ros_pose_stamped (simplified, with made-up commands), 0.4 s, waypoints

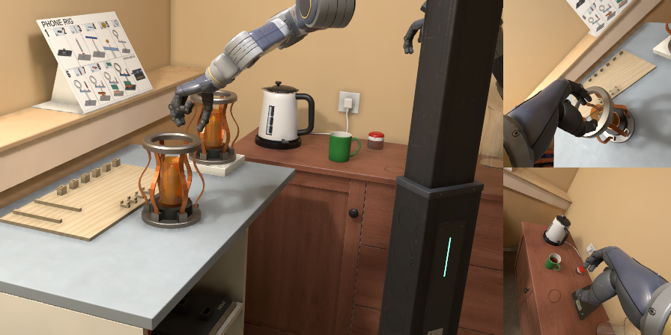R 403 -338 381, 20 1 -98, 98 0 20, 46, tips 15 16 124, 23 77 125, 6 77 125, -10 41 66, -21 39 59. L 274 454 248, 7 11 -99, -77 -63 -13, 39, tips 15 -20 124, 24 -74 125, 7 -74 125, -10 -40 66, -21 -39 59. Base. Camera -1107 981 637, 84 -43 -32, -44 -90 4
right_pose: {position: {x: 0.4032, y: -0.3381, z: 0.3813}, orientation: {x: 0.704, y: 0.703, z: 0.072, w: 0.068}}
right_gripper: {position: 0.0462}
right_thumb: {thumb_x: 0.0150, thumb_y: 0.0158, thumb_z: 0.1242}
right_index: {index_x: 0.0234, index_y: 0.0767, index_z: 0.1250}
right_middle: {middle_x: 0.0059, middle_y: 0.0772, middle_z: 0.1249}
right_ring: {ring_x: -0.0098, ring_y: 0.0406, ring_z: 0.0657}
right_little: {little_x: -0.0210, little_y: 0.0392, little_z: 0.0593}
left_pose: {position: {x: 0.2735, y: 0.4537, z: 0.2475}, orientation: {x: -0.903, y: 0.424, z: -0.007, w: 0.066}}
left_gripper: {position: 0.0388}
left_thumb: {thumb_x: 0.0149, thumb_y: -0.0198, thumb_z: 0.1242}
left_index: {index_x: 0.0238, index_y: -0.0735, index_z: 0.1250}
left_middle: {middle_x: 0.0066, middle_y: -0.0737, middle_z: 0.1250}
left_ring: {ring_x: -0.0100, ring_y: -0.0401, ring_z: 0.0660}
left_little: {little_x: -0.0211, little_y: -0.0391, little_z: 0.0592}
base: {forward: 0.0000, left: 0.0000, turn_left: 0.000}

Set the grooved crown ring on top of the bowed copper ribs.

right_pose: {position: {x: 0.4037, y: -0.3375, z: 0.3814}, orientation: {x: 0.704, y: 0.703, z: 0.072, w: 0.068}}
right_gripper: {position: 0.0464}
right_thumb: {thumb_x: 0.0147, thumb_y: 0.0158, thumb_z: 0.1241}
right_index: {index_x: 0.0235, index_y: 0.0773, index_z: 0.1250}
right_middle: {middle_x: 0.0058, middle_y: 0.0766, middle_z: 0.1250}
right_ring: {ring_x: -0.0098, ring_y: 0.0406, ring_z: 0.0658}
right_little: {little_x: -0.0207, little_y: 0.0392, little_z: 0.0593}
left_pose: {position: {x: 0.3211, y: 0.4230, z: 0.2884}, orientation: {x: -0.849, y: 0.524, z: -0.024, w: 0.065}}
left_gripper: {position: 0.0387}
left_thumb: {thumb_x: 0.0145, thumb_y: -0.0191, thumb_z: 0.1239}
left_index: {index_x: 0.0233, index_y: -0.0733, index_z: 0.1249}
left_middle: {middle_x: 0.0067, middle_y: -0.0738, middle_z: 0.1249}
left_ring: {ring_x: -0.0100, ring_y: -0.0403, ring_z: 0.0657}
left_little: {little_x: -0.0207, little_y: -0.0392, little_z: 0.0593}
base: {forward: 0.0000, left: -0.0001, turn_left: 0.000}
